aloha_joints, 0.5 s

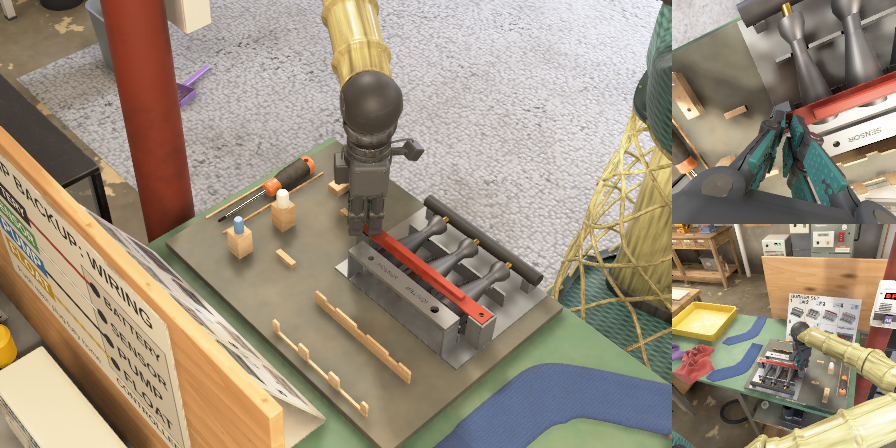R joints 120 72 51 118 93 77 -84, 623 -419 97, 0 0 -100, 80 59 0, 9. Torso joints 611. Camera 1481 72 1108, -59 -37 -72, -54 84 1
[2.100, 1.259, 0.898, 2.061, 1.622, 1.346, -1.461, 0.08, 0.611]

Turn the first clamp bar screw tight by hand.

[2.095, 1.272, 0.902, 2.079, 1.608, 1.360, -0.444, 0.00, 0.613]
